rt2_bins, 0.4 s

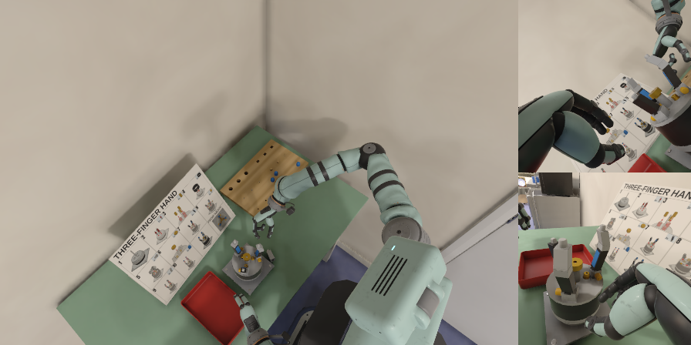R 443 -137 933, -38 48 -80, 82 58 -4, 13, tips 13 21 104, 13 57 105, 5 37 62. L 379 94 955, 62 -32 -72, -64 32 -70, 24, tips 13 -21 104, 18 -58 105, 4 -58 105. Base. Camera 196 250 2086, 30 -44 -85, -84 -54 -1

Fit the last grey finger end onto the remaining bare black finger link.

0 118 128 90 159 145 176 214 128 128 128 128 128 128 128 128 128 128 128 128 128 128 128 179 128 128 128 128 128 128 128 128 128 128 128 128
